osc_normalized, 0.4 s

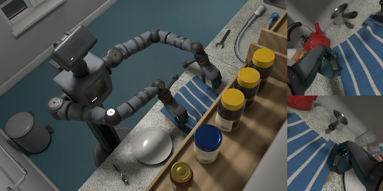R 468 192 987, 1 0 -100, 100 -7 1, 46, tips 15 17 124, 21 77 125, 3 78 125, -12 77 122, -27 79 109. L 482 443 986, 1 1 -100, -99 17 -1, 46, tips 15 -16 124, 21 -77 125, 4 -77 125, -12 -78 122, -28 -80 109. Camera 866 -317 2136, -45 36 -82, 76 64 -14

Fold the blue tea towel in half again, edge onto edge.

[-0.006, -0.007, -0.169, -0.014, -0.013, 0.014, 0.04, 0.000, 0.000, 0.000, 0.000, 0.000, 0.000, 0.000, 0.000, 0.000, 0.000, 0.000, 0.000, 0.000, 0.000, 0.000, -0.002, -0.002, -0.169, -0.016, 0.000, -0.001, 0.04, 0.000, 0.000, 0.000, 0.000, 0.000, 0.000, 0.000, 0.000, 0.000, 0.000, 0.000, 0.000, 0.000, 0.000, 0.000]
